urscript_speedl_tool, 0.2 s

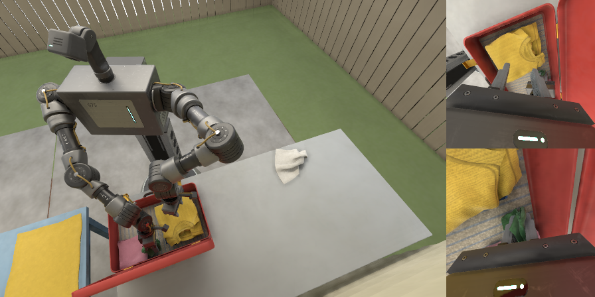R -349 1111 210, 11 93 -35, 30 -36 -88, 16. L -219 914 328, 0 100 0, -21 0 -98, 44. Base. Camera 1146, -2 82 57, 100 3 0

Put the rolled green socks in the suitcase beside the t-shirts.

speedl(in_tool([-0.002, 0.016, 0.013, -0.02, 0.01, -0.04]), a=5) # right
rq_move(219) # right
speedl(in_tool([0.000, 0.000, 0.000, 0.00, 0.00, 0.00]), a=5) # left
rq_move(152) # left
set_base([0.000, 0.000, 0.00])
